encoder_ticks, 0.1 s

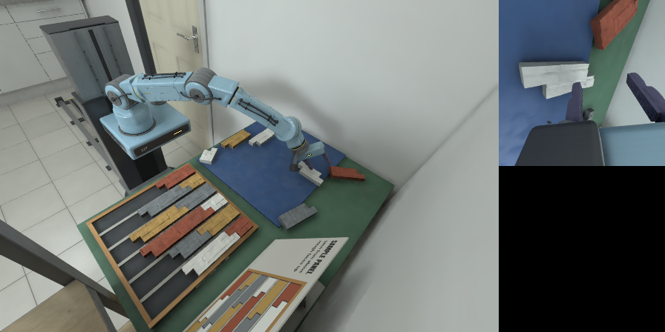R joints -20 66 12 48 -27 30 -90, 812 339 60, 60 27 -75, 66 37 66, 60. Torso joints 498. Camera 1012 -289 700, -43 52 -74, 72 69 7
1818,2802,2179,2593,1736,2387,1023,60,498

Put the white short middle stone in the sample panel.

1815,2843,2211,2460,1675,2600,802,60,498
